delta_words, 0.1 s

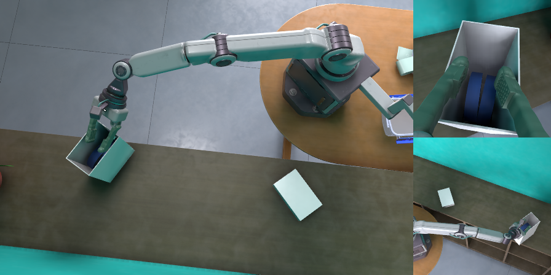R -293 982 192, -42 52 -75, -80 18 57, 33. Camera 1200, 0 98 20, 100 0 0

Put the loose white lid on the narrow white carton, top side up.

R right 0
